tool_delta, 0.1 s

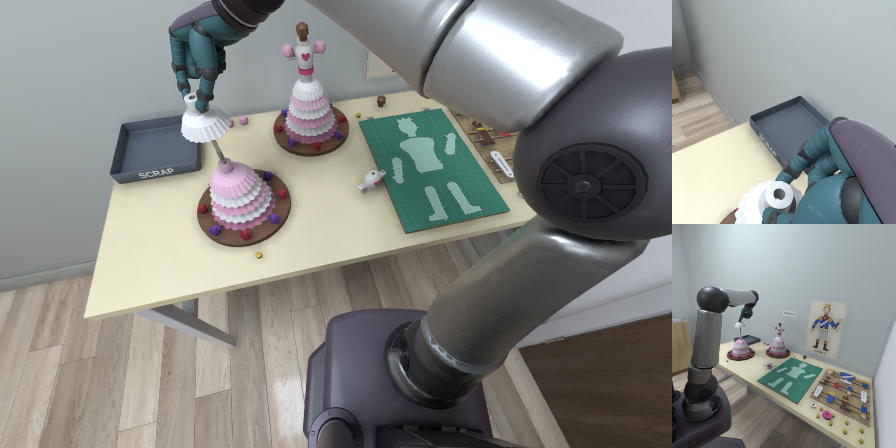R -214 260 378, -31 88 -37, -76 0 65, 9, tips 15 31 124, 15 64 125, 6 45 62, -10 42 56, -22 42 51. Base. Camera 546, 0 86 52, 100 0 0

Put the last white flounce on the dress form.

R490499520500500500491t501510497i501490497r500500500l501500500 B500500500
